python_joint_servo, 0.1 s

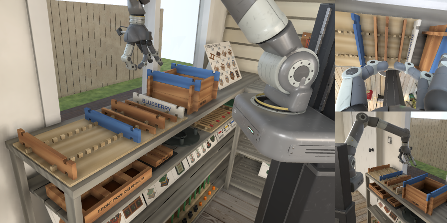R joints -4 40 -64 96 14 82 36, 478 -365 221, -2 -1 -100, -62 -79 2, 12, tips 0 -19 158, 30 125 157, 0 17 160, -30 123 159. Torso joints 791. Base. Camera 434 618 448, -9 -92 -39, -100 7 6
arm.servo_j([-0.066, 0.705, -1.114, 1.667, 0.244, 1.425, 0.626])
arm.gripper.move(0.012)
arm.move_thumb(0.000, -0.019, 0.158)
arm.move_index(0.030, 0.125, 0.157)
arm.move_middle(0.000, 0.017, 0.160)
arm.move_ring(-0.030, 0.123, 0.159)
torso.move(0.791)
base.move(0.000, 0.000, 0.000)

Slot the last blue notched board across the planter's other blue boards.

arm.servo_j([-0.146, 0.754, -1.097, 1.656, 0.295, 1.397, 0.729])
arm.gripper.move(0.013)
arm.move_index(0.030, 0.124, 0.157)
arm.move_middle(0.000, 0.016, 0.160)
arm.move_ring(-0.030, 0.125, 0.157)
